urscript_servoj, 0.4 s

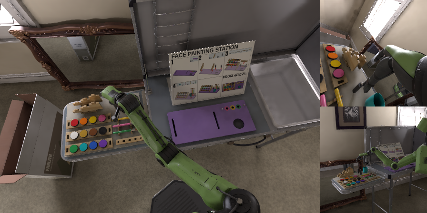R joints 53 -10 75 -74 -8, 749 -45 903, 31 6 -95, 92 21 32, 59, tips 15 -5 124, 15 93 126, 6 43 75, -10 40 66. Torso joints 532. Base. Camera 271 -27 1691, 34 -23 -91, -60 -80 -2
servoj([0.9307, -0.1748, 1.3140, -1.2843, -0.1401])
rq_move(99)
set_thumb([0.015, -0.005, 0.124])
set_index([0.015, 0.093, 0.126])
set_middle([0.006, 0.043, 0.075])
set_ring([-0.010, 0.040, 0.066])
set_torso([0.532])
set_base([0.000, 0.000, 0.0000])

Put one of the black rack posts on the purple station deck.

servoj([1.0812, -0.1522, 0.9554, -1.3292, -0.1162])
rq_move(148)
set_thumb([0.015, 0.006, 0.124])
set_index([0.015, 0.076, 0.126])
set_middle([0.006, 0.043, 0.074])
set_base([0.000, 0.000, 0.0001])
